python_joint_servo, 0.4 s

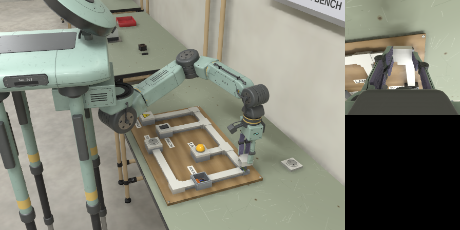R joints -32 109 85 102 -109 -90 -74, 680 -181 78, 0 1 -100, 5 -100 -1, 43. Torso joints 612. Base. Camera 219 -1154 876, 16 84 -52, 98 -18 0
arm.servo_j([-0.553, 1.906, 1.492, 1.785, -1.909, -1.578, -1.295])
arm.gripper.move(0.043)
torso.move(0.612)
base.move(0.000, 0.000, 0.000)

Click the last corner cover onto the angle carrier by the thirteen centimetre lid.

arm.servo_j([-0.526, 1.910, 1.503, 1.810, -1.919, -1.557, -1.456])
arm.gripper.move(0.034)
